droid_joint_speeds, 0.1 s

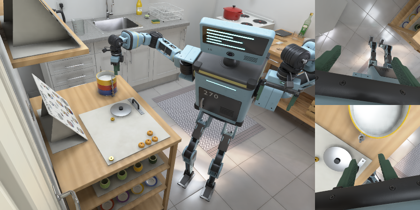R joints 94 114 -63 97 -81 98 49, 239 -675 205, 1 0 -100, -90 -43 -1, 46. L joints 18 140 40 105 147 -97 41, 341 266 435, 0 0 -100, 0 -100 0, 110. Torso joints 440. Base. Camera 1240 226 970, -69 -39 -62, -53 84 6

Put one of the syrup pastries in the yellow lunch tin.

[-0.06, -0.16, 0.15, 0.59, 0.07, 0.00, 0.67, 0.58, 0.00, 0.00, 0.00, -0.01, 0.00, -0.01, 0.00, 0.00, -0.002, 0.000, 0.000, 0.00]
